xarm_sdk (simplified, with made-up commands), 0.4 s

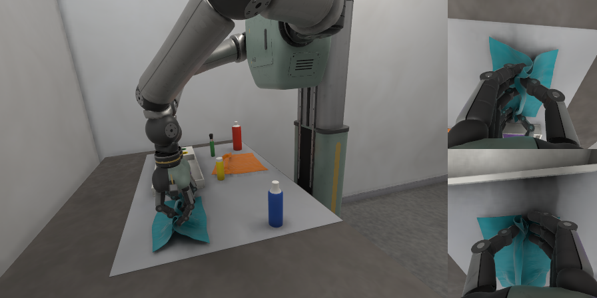R 472 85 17, -3 -1 -100, -100 0 3, 16, tips 0 -14 141, 23 18 145, 0 20 145, -23 18 144. L 485 261 63, -1 0 -100, 100 -1 -1, 0, tips 0 5 143, 23 -2 144, 0 -12 147, -23 -3 144. Base. Camera 458 780 394, -20 -93 -30, -97 23 -8
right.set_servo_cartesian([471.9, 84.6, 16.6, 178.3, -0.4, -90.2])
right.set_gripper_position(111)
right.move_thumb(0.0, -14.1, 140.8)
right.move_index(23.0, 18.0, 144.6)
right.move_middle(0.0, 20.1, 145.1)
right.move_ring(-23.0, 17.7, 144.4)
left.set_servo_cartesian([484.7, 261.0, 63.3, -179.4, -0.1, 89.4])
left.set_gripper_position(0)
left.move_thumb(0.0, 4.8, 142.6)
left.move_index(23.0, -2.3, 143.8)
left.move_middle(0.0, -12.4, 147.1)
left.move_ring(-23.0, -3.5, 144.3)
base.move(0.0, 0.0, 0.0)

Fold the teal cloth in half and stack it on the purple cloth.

right.set_servo_cartesian([477.3, 84.5, 15.3, 177.2, -0.1, -90.2])
right.set_gripper_position(31)
right.move_thumb(0.0, -8.5, 140.0)
right.move_index(23.0, 12.6, 144.4)
right.move_middle(0.0, 13.0, 144.4)
right.move_ring(-23.0, 13.1, 144.3)
left.set_servo_cartesian([484.7, 260.7, 63.4, -179.4, 0.0, 89.3])
left.move_thumb(0.0, -2.9, 139.3)
left.move_index(23.0, -2.2, 143.9)
left.move_middle(0.0, -1.4, 143.1)
left.move_ring(-23.0, -1.9, 143.5)
